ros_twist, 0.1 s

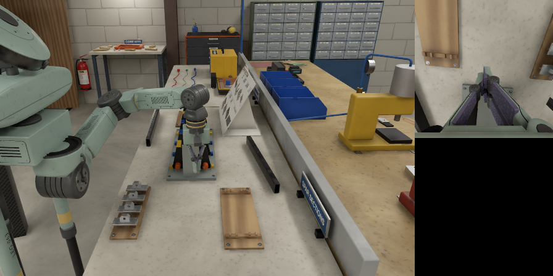R 584 200 111, 0 0 -100, -98 -18 0, 0. Base. Camera 699 -741 643, -8 91 -41, 100 8 -1

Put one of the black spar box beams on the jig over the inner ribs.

twist: {linear: {x: 0.000, y: 0.000, z: 0.000}, angular: {x: 0.00, y: 0.00, z: 0.00}}
gripper: {position: 0.000}
cmd_vel: {linear: {x: 0.016, y: -0.011}, angular: {z: 0.02}}
